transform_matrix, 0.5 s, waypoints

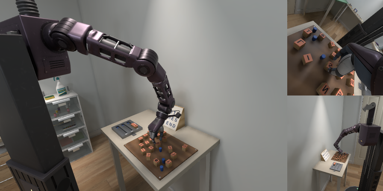R 225 -420 43, 0 1 -100, -87 50 0, 16, tips 12 19 104, 13 59 105, 6 36 62, -9 34 56, -18 32 50. Base. Camera -355 -658 491, 85 42 -30, 41 -91 -11
matrix: -0.500 -0.866 0.001 0.225 -0.866 0.500 0.006 -0.420 -0.006 0.003 -1.000 0.043; gripper: 0.016; thumb: 0.012 0.019 0.104; index: 0.013 0.059 0.105; middle: 0.006 0.036 0.062; ring: -0.009 0.034 0.056; little: -0.018 0.032 0.050
base: 0.000 0.000 0.000

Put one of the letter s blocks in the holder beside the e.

matrix: -0.499 -0.866 -0.001 0.225 -0.866 0.499 0.000 -0.419 0.000 0.001 -1.000 0.035; gripper: 0.014; thumb: 0.012 0.022 0.104; index: 0.013 0.057 0.105; middle: 0.006 0.037 0.061
